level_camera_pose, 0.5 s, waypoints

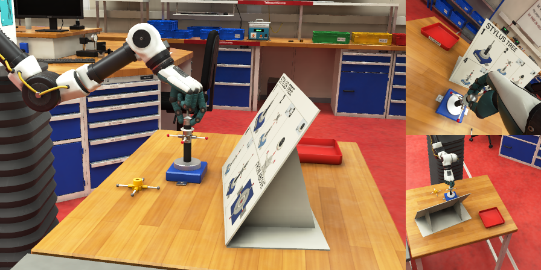R -35 286 1141, 0 100 0, 97 0 -23, 12, tips 10 34 123, 24 58 124, 7 63 125, -10 41 58, -21 40 53. Base. Camera 437, 0 28 96, 100 -2 0
R491571535500600500597500477012t500500500i500500500m500500500r500500500l500500500 B500500500

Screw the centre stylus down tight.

R492571535500600500580500440000t513526488i497488495m498483492r500501498l500501499
